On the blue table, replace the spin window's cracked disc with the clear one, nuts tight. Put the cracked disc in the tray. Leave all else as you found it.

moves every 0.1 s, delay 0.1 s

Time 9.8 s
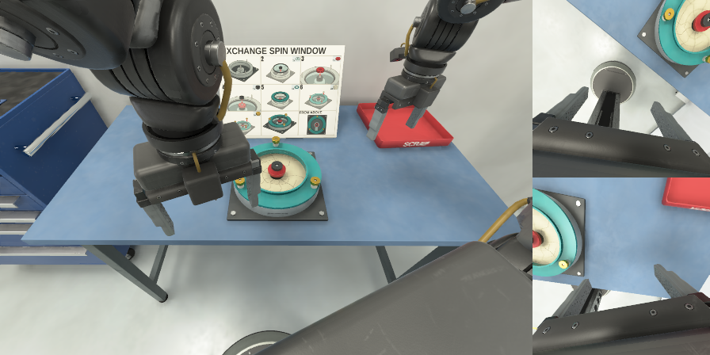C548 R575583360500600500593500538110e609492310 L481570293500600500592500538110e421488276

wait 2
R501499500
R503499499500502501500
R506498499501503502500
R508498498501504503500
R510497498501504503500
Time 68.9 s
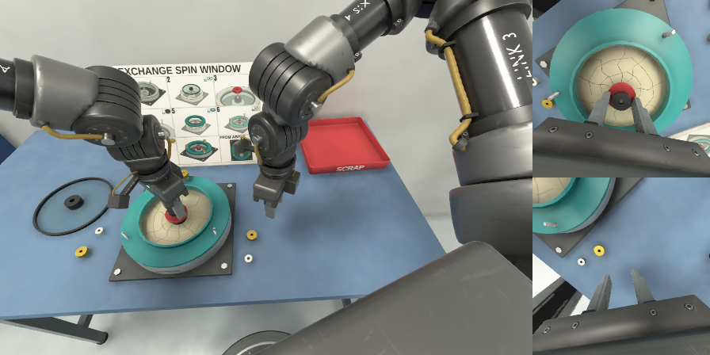C548 R504609323500600500540500592036e553505341 L445615325500600500434500575039e409508288

L500500500500560500500e499501500
L500499500500559500500
L500500500500559500500e497502500
L500500500500556500500
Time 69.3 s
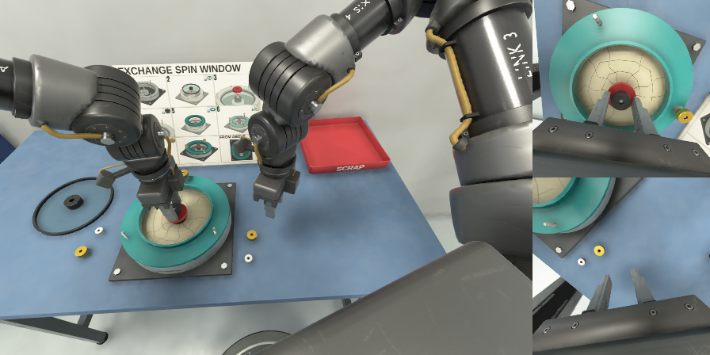C548 R504609323500600500540500592036e553505341 L445614325500600500513500599039e409508288

L500500499500536500500
L500499500500516500500
hold
L500500500500500500461
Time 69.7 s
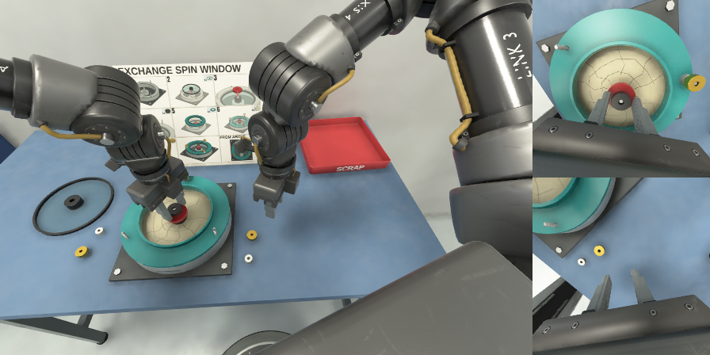C548 R504609323500600500540500592036e553505341 L445615325500600500544500590039e409507288

hold
hold
hold
hold
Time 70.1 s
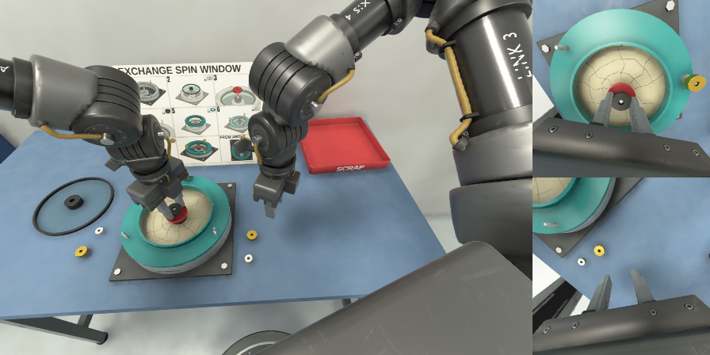C548 R504609323500600500540500592036e553505341 L445615325500600500544500590029e410507288

hold
L500500500500476500500
L500500500500453500500
L500500500500441500500
L500500500500440500500
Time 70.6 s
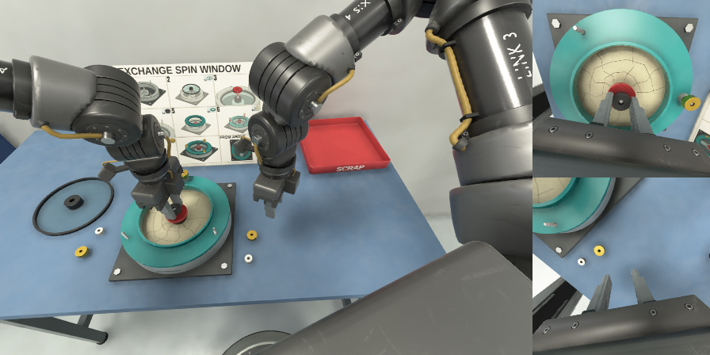C548 R504609323500600500540500592036e553505341 L445615325500600500495500600029e407510288

L500500500500439500500
L500500500500440500500
L500500500500440500500
L500500500500441500500e494509502
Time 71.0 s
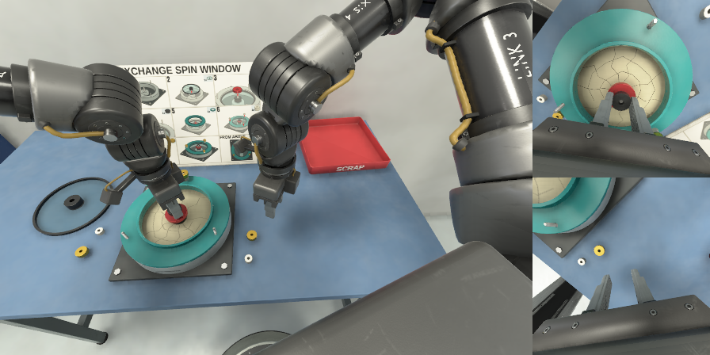C548 R504609323500600500540500592036e553505341 L445615325500600500422500562029e403516289

L500500500500441500500
L500500500500441500500
L500500500500440500500
L500500500500439500500e495509501
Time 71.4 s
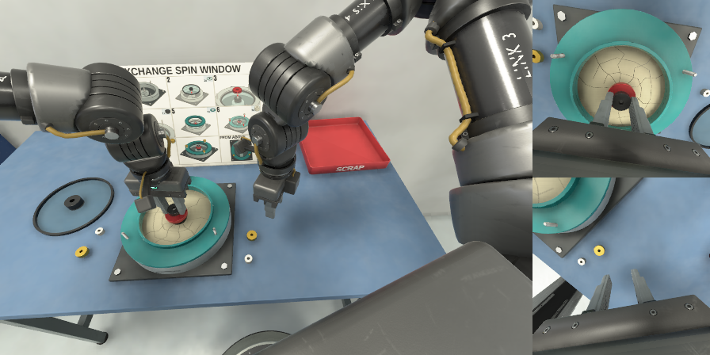C548 R504609323500600500540500592036e553505341 L445615325500600500401500483029e400520290

L500500500500440500500
L500500500500440500500
L500500500500440500500e496507501
L500500500500441500500e500499500
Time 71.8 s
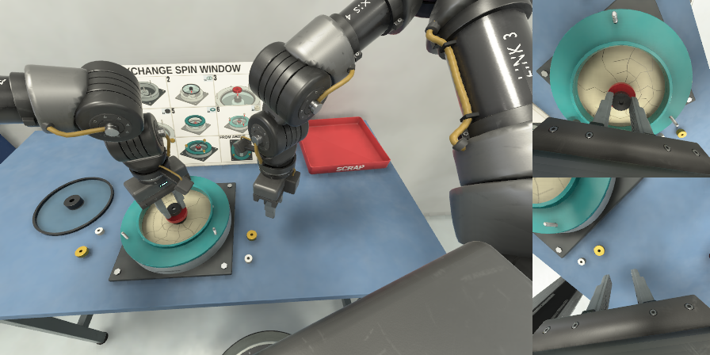C548 R504609323500600500540500592036e553505341 L445615325500600500446500416029e399523291

L500500500500440500500
L500500500500440500500e499502500
L500500500500440500500e502498500
L500500500500441500500
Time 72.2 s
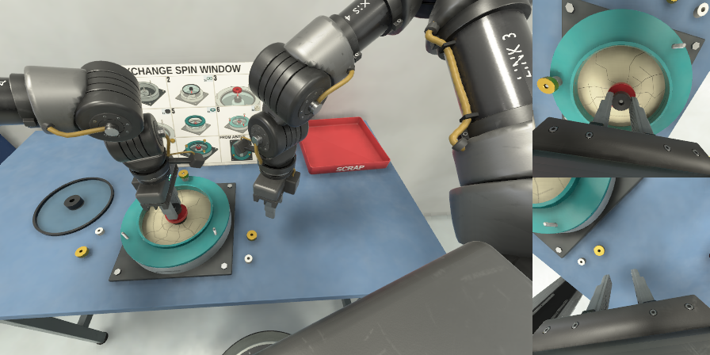C548 R504609323500600500540500592036e553505341 L445615325500600500527500404029e399523291

L500500500500440500500e500499500
L500500500500441500500e500497499
L500500500500440500500
L500500500500444500510
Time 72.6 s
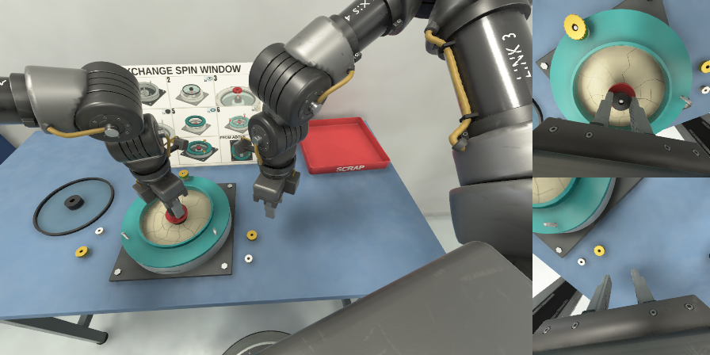C548 R504609323500600500540500592036e553505341 L445615325500600500589500455029e399524291

L500500500500463500500
hold
hold
L500500500500504500500e501496499
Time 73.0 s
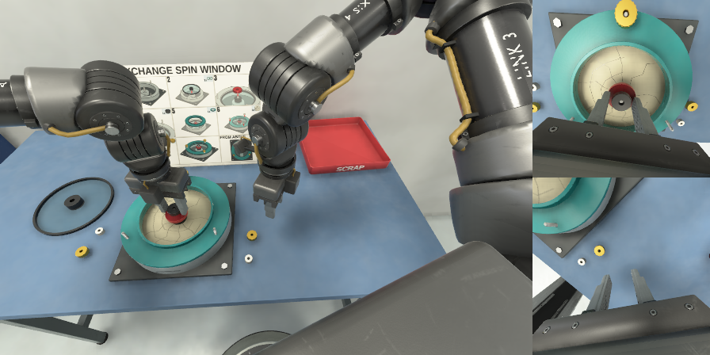C548 R504609323500600500540500592036e553505341 L445615325500600500599500486039e398526291

L500500500500523500500e503492499
L500499499500545500500
L500499499500557500500
L500500500500559500500e505489498
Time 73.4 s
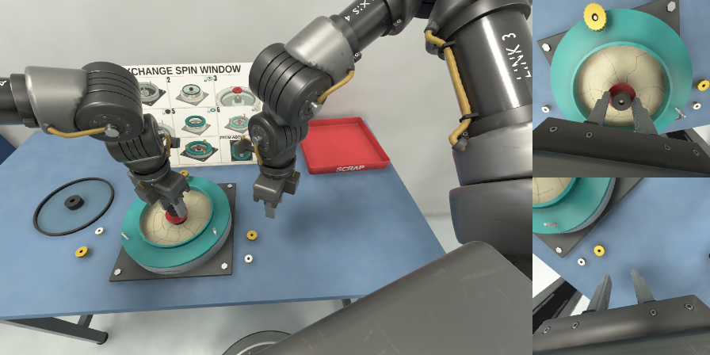C548 R504609323500600500540500592036e553505341 L445615325500600500580500439039e399523291

L500500500500560500500
L500500500500560500500
L500499500500559500500
L500500500500560500500e507488498
